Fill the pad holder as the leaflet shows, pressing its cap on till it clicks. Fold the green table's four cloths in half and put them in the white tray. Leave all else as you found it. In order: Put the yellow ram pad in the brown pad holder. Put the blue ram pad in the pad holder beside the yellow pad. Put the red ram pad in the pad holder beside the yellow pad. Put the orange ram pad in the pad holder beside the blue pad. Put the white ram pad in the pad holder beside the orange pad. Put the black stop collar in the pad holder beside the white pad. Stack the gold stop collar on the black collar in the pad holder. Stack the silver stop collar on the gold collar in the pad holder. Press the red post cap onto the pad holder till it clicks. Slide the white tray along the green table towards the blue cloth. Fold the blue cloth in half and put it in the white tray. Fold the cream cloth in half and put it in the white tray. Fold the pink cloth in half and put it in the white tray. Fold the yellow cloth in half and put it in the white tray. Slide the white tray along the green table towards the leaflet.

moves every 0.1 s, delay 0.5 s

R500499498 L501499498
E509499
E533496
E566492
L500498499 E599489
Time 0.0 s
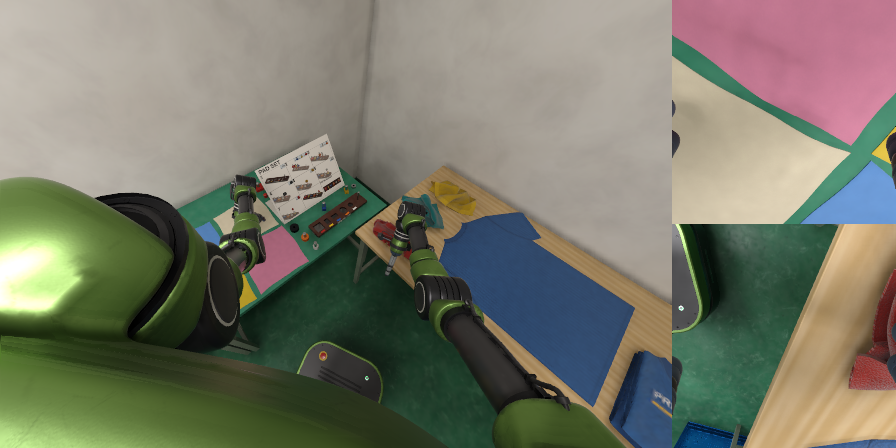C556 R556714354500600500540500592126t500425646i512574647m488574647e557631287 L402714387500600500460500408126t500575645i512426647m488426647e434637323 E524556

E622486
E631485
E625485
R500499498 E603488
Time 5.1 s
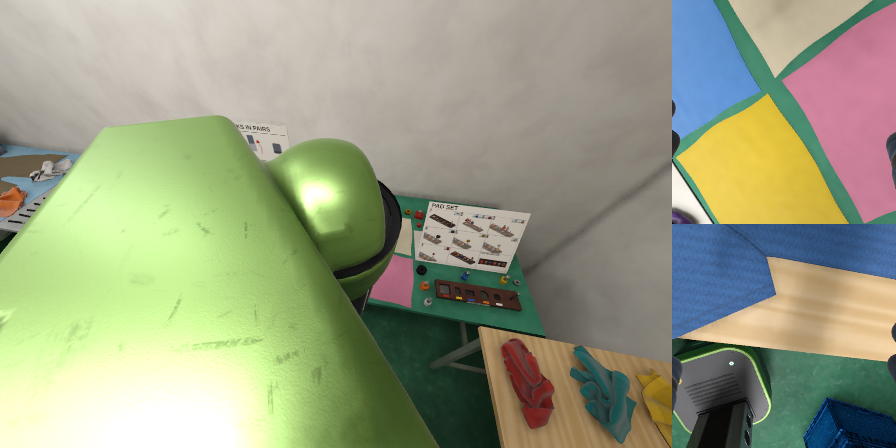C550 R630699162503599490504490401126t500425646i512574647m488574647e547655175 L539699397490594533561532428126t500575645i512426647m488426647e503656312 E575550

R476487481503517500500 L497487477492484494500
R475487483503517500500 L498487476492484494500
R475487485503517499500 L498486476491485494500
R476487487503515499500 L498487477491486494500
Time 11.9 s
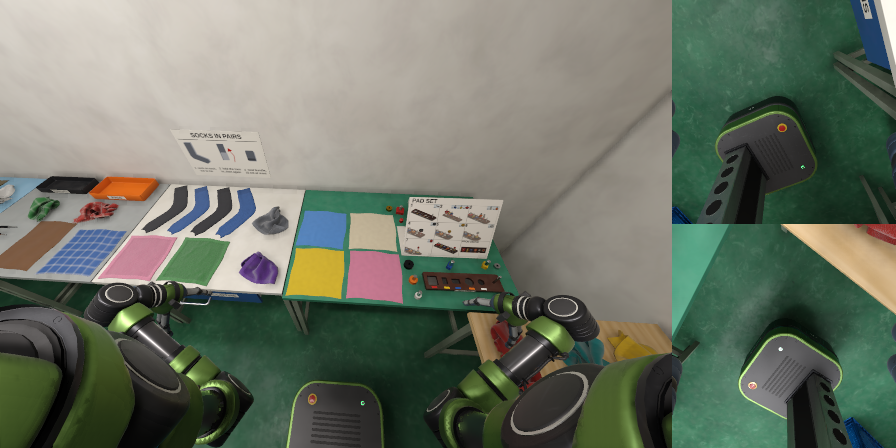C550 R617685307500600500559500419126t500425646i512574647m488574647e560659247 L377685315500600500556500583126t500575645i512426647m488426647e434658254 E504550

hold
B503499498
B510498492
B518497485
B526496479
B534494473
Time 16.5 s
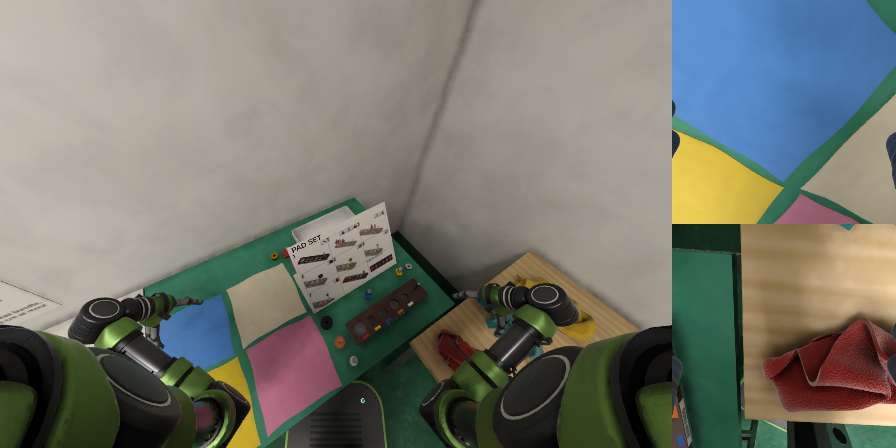C550 R612687314500600500564500423126t500425646i512574647m488574647e559657250 L372687307500600500551500586126t500575645i512426647m488426647e433657250 E500550

hold
E501502
E510516
E524536
E533549
E529543
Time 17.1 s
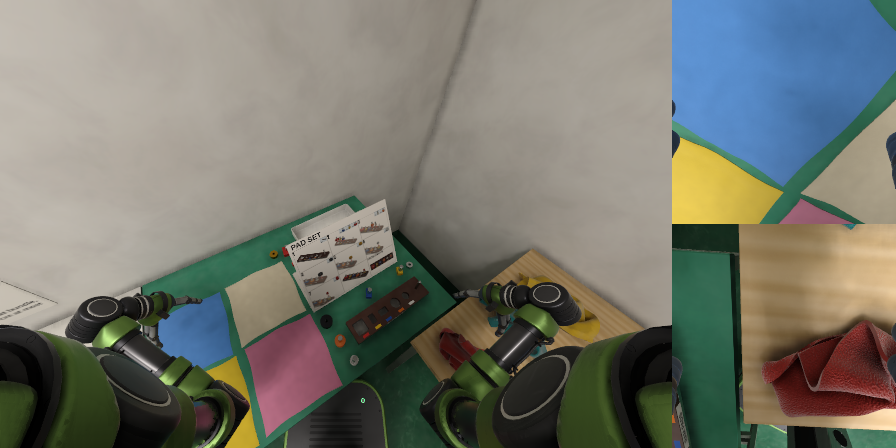C550 R612685314500600500564500423126t500425646i512574647m488574647e559659251 L372685308500600500551500586126t500575645i512426647m488426647e432658251 E500550

hold
hold
hold
hold
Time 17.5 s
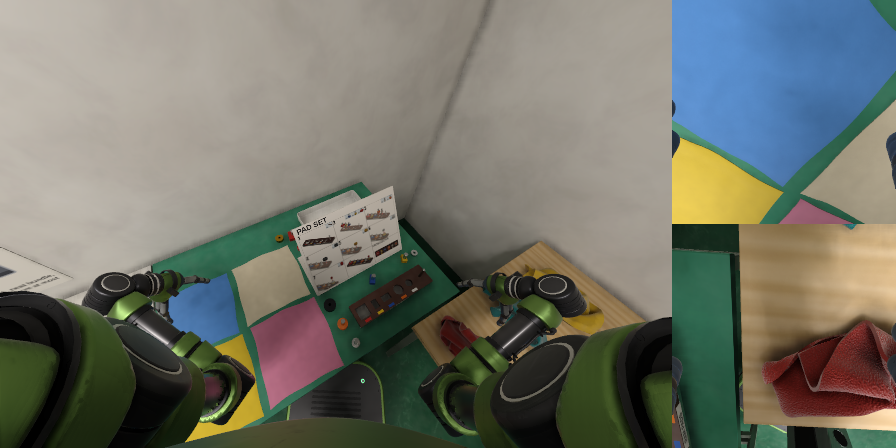C555 R616684308500600500560500420126t500425646i512574647m488574647e560657248 L376684316500600500555500583126t500575645i512426647m488426647e434657255 E503555

hold
hold
R500500500t500501500i500499500m500499500
R498499503t500505500i500495500m500495500
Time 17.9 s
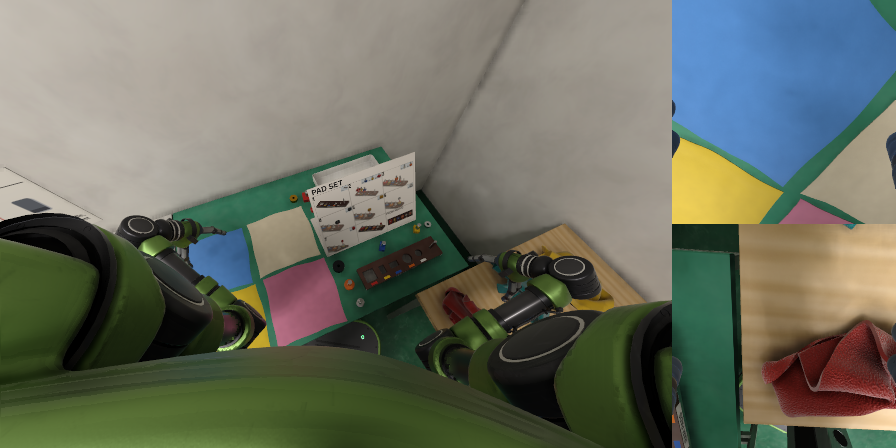C562 R622682300500600500553500415126t500425646i512574647m488574647e561655245 L383682327500600500562500579126t500575645i512426647m488426647e435655262 E508562

R494498508500499500500t500509500i500491500m500491500
R489497515500497500500t500511500i500489500m500489500
R485496521500496500500t500511500i500489500m500489500
R481494527500495500500t500511500i500489500m500489500
R478493531500495500500t500511500i500489500m500489500
R477493533501495500500t500511500i500489500m500489500
R477493533501495500500t500511500i500489500m500489500
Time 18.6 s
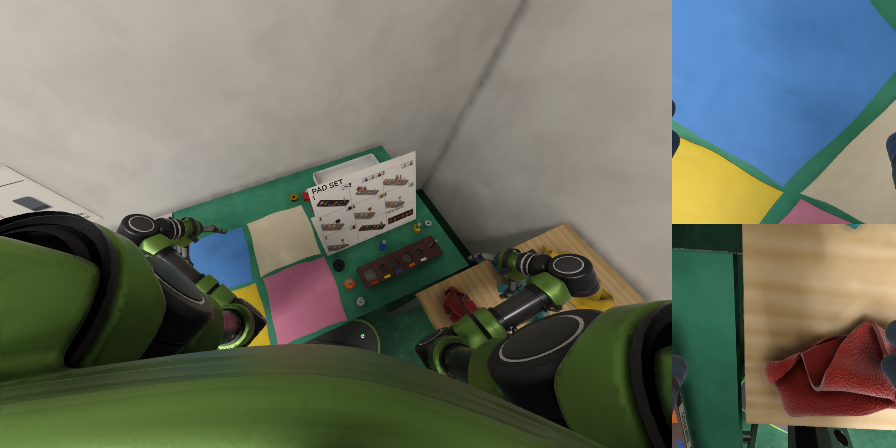C562 R621682301500600500553500415124t500429646i512570647m488570647e561655245 L383682327500600500562500578126t500575645i512426647m488426647e435655262 E508562

R477493533501495501500t500510500i500489500m500489500
R476493533500494501500t500511500i500489500m500489500
R476494534500494501500t500511500i500489500m500489500
R477496534501494500500t500504499i500496499m500496499
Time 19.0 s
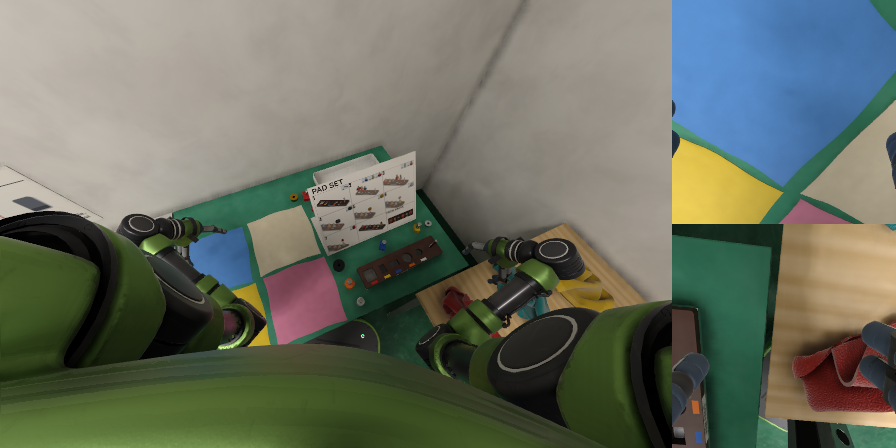C562 R615680311501600500558499418092t500445646i512554647m488554647e561655247 L383682327500600500562500578126t500575645i512426647m488426647e436655262 E508562

R477499534501494500500t500516497i500487498m500487498
R477502534501494500500t500504499i500497499m500497499
R477505534500493501500t500514497i500489498m500489498
R478507534501493501500t500495501i500503501m500503501
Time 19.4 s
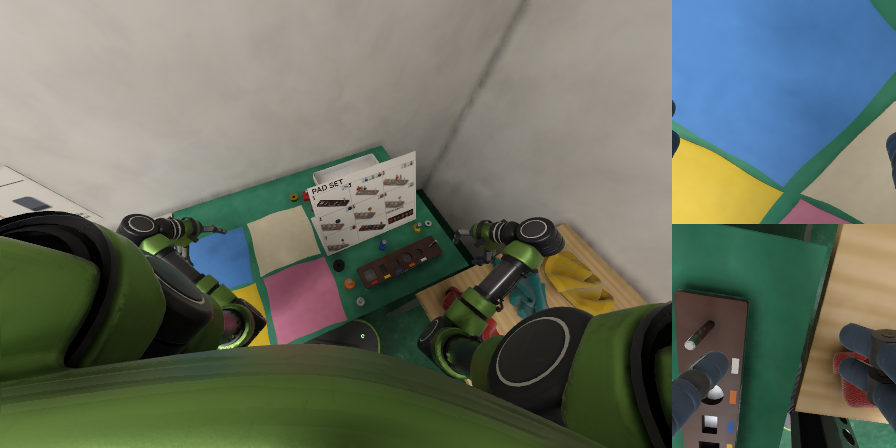C562 R606678323500600500563500422066t500458646i512541647m488541647e563655251 L383682327500600500562500578126t500575645i512426647m488426647e436655262 E508562

R478509534501493500500
R478510533501493500500
R480509530501494500500
R482508526501494500500
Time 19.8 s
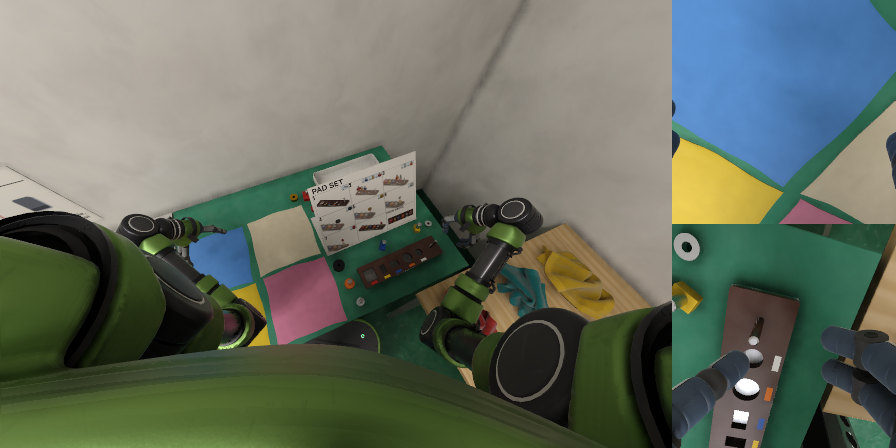C562 R598678336500600500569499428042t500471644i512530646m488530646e565654257 L383682327500600500562500578126t500575645i512426647m488426647e436655262 E508562

R486505521501495500500
R490504514
R495501507
hold
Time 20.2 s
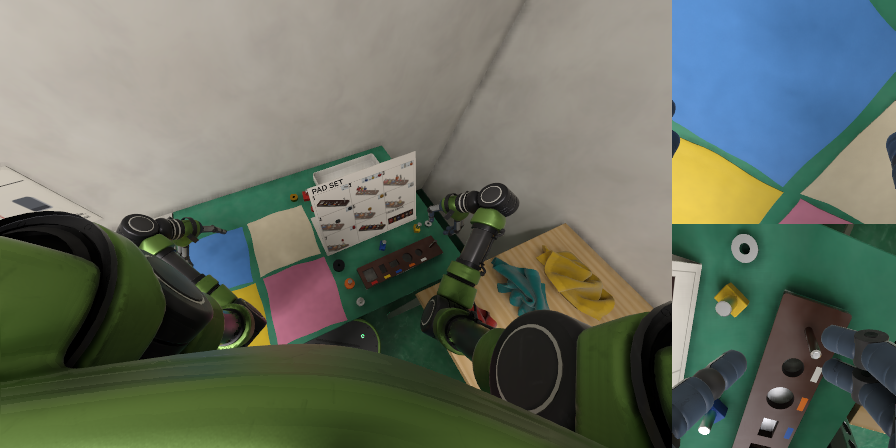C562 R590681349500600500575500434048t500467645i512532647m488532647e565652264 L383682327500600500562500578126t500575645i512426647m488426647e436655262 E508562

hold
hold
R500503500t500502500i500498500m500498500
R499507501t500508499i500494499m500494499
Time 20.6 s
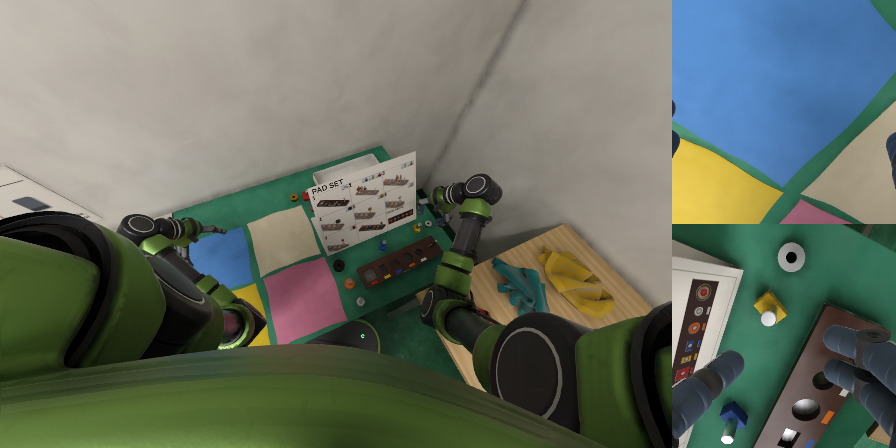C562 R584683357500600500579500439049t500466645i512533647m488533647e565650270 L383682327500600500562500578126t500575645i512426647m488426647e436655262 E508562

R498512501t500502500i500498500m500498500
R497517501500499500500t500510498i500491499m500491499
R497521502t500502500i500497500m500497500
R497524502t500505499i500496499m500496499
R497525502500500501500t500512497i500491498m500491498
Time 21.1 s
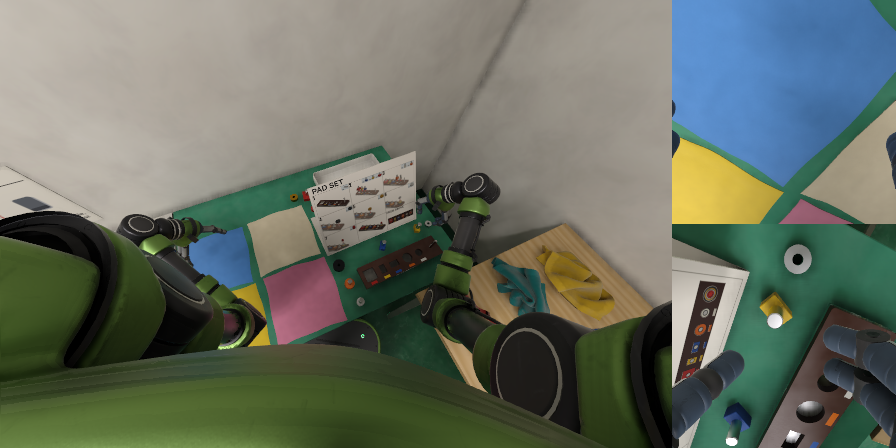C562 R584684358500600500579500439049t500466645i512532647m488532647e565650270 L383682327500600500562500578126t500575645i512426647m488426647e436655262 E508562

R498526501t500501500i500499500m500499500
R499524500t500505499i500495499m500495499
R499522499t500493503i500504502m500504502
R500517499
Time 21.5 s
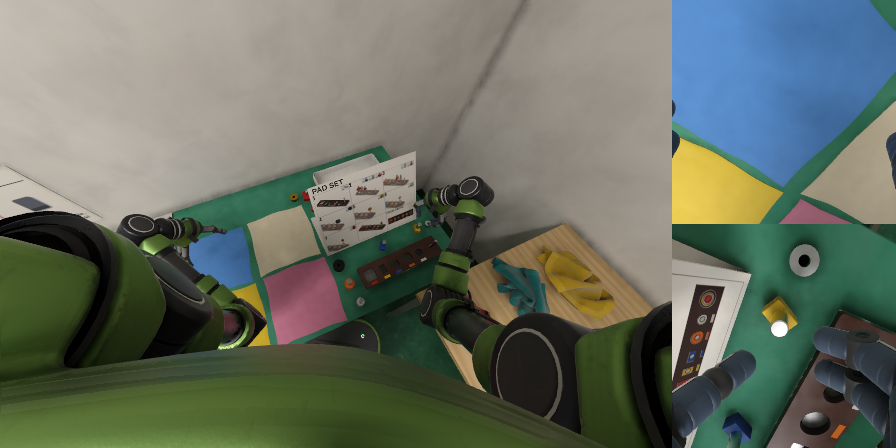C562 R583690359500600500580500439034t500474644i512525646m488525646e565650270 L383682327500600500562500578126t500575645i512426647m488426647e436655262 E508562

R500511499i500504501m500504501
R500506499
Rt500499500
hold
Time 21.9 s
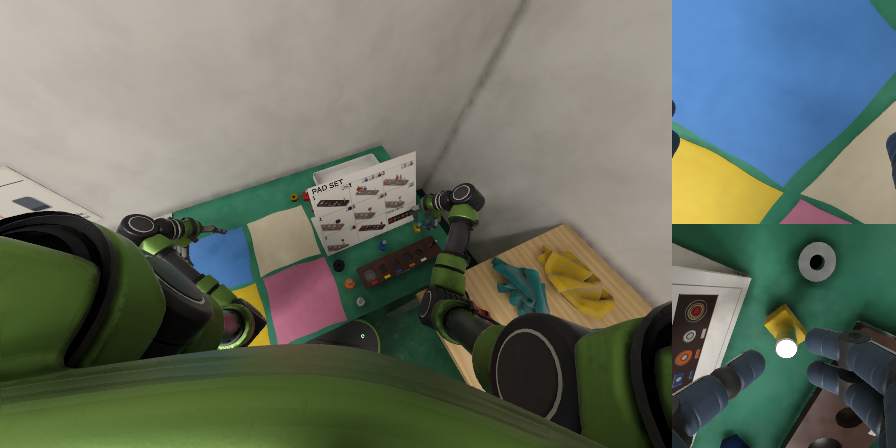C562 R582699360499600500580500439025t500479643i512521645m488521645e565650269 L383682327500600500562500578126t500575645i512426647m488426647e436655262 E508562

hold
Rt500505500i500496500m500496500
Ri500495500m500495500
Rt500506500
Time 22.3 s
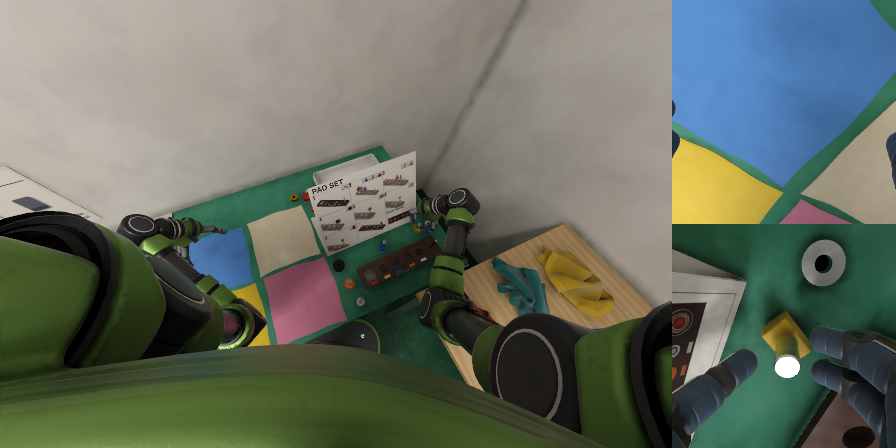C562 R582704360499600500580500439033t500474646i512525647m488525647e564651269 L383682327500600500562500578126t500575645i512426647m488426647e436655262 E508562

Rt500506500i500495500m500495500
Rt500506500i500495500m500495500
Rt500506500i500495500m500495500
Rt500506500i500495500m500495500
Rt500506500i500495500m500495500
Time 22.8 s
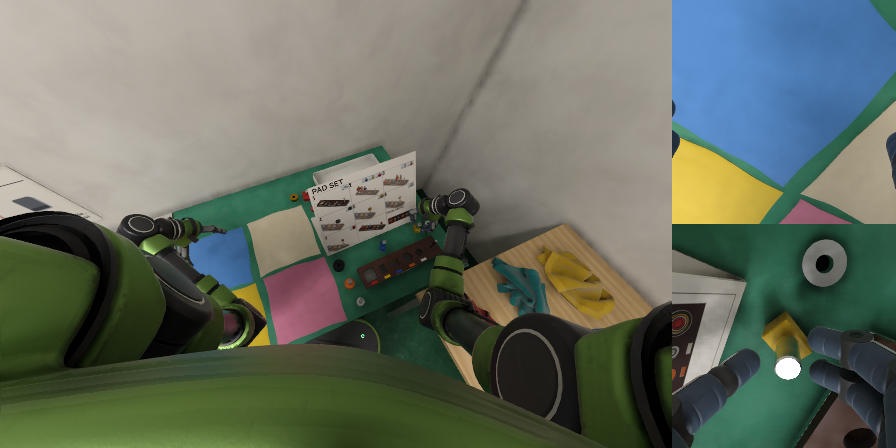C562 R582704360499600500580501439028t500477646i512522646m488522646e564651269 L383682327500600500562500578126t500575645i512426647m488426647e436655262 E508562

Rt500506500i500495500m500495500
Rt500500499i500499500m500495500
Ri500500499m500495500
Rt500506498i500496499m500498499
